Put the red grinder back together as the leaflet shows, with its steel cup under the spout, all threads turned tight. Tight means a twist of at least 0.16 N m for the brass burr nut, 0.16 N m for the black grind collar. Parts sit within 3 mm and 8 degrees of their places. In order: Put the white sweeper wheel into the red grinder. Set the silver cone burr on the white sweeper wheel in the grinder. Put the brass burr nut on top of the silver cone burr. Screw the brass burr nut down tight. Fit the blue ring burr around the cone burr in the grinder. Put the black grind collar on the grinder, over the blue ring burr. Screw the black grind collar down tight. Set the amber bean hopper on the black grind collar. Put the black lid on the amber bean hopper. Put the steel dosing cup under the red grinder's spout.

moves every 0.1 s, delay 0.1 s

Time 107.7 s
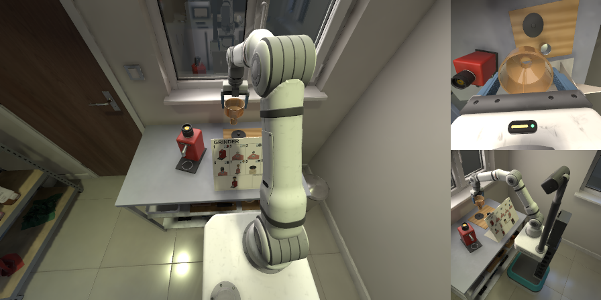C552 R507616414500600500600500498103e523530326

R452481488
R452483488
R451483489
R450485488
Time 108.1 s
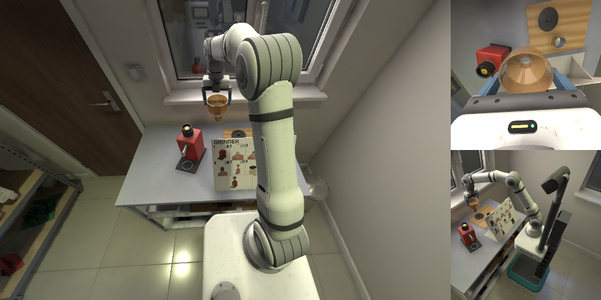C552 R485608409500600500600500498103e515529322

R450487488
R450489488
R450491488
R451495489
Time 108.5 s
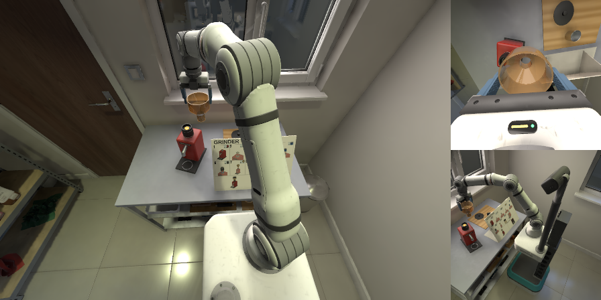C551 R463602404500600500600500498103e506530321

R455500490
R469508493
R483514495
R494516498
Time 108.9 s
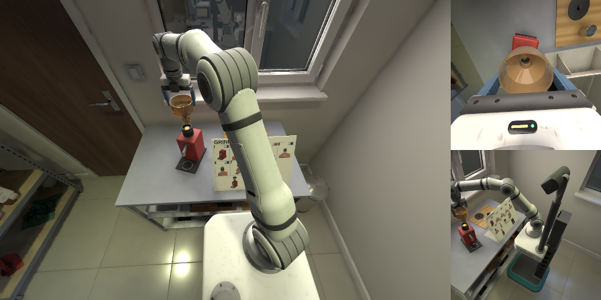C552 R447604400500600500600500498103e498534322

R498514500
R500509500
R501504500
R501501500
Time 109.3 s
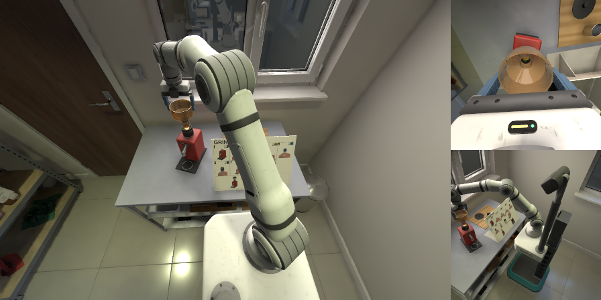C552 R446609400500600500600500498103e496535322

hold
hold
R500500499
hold
hold
